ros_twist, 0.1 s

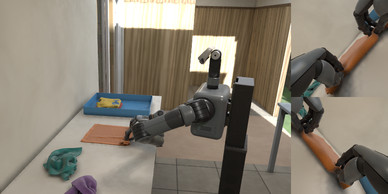R 594 -170 824, 59 14 -79, 68 45 58, 2, tips 19 43 121, 25 62 125, 6 61 125, -13 56 121. L 550 -3 823, 58 15 -80, -81 8 -58, 0, tips 18 -44 120, 25 -60 124, 6 -59 124, -13 -55 121. Base. Camera -96 1387 1605, 34 -89 -30, -93 -37 3

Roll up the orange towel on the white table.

right_twist: {linear: {x: -0.037, y: -0.005, z: 0.009}, angular: {x: -0.13, y: 0.59, z: 0.00}}
right_gripper: {position: 0.000}
right_thumb: {thumb_x: 0.000, thumb_y: 0.000, thumb_z: 0.000}
right_index: {index_x: 0.000, index_y: 0.000, index_z: 0.000}
right_middle: {middle_x: 0.000, middle_y: 0.000, middle_z: 0.000}
right_ring: {ring_x: 0.000, ring_y: 0.000, ring_z: 0.000}
left_twist: {linear: {x: -0.039, y: -0.011, z: 0.009}, angular: {x: -0.16, y: 0.59, z: 0.01}}
left_gripper: {position: 0.000}
left_thumb: {thumb_x: 0.000, thumb_y: 0.000, thumb_z: 0.000}
left_index: {index_x: 0.000, index_y: 0.000, index_z: 0.000}
left_middle: {middle_x: 0.000, middle_y: 0.000, middle_z: 0.000}
left_ring: {ring_x: 0.001, ring_y: 0.009, ring_z: 0.002}
cmd_vel: {linear: {x: 0.000, y: 0.000}, angular: {z: 0.00}}
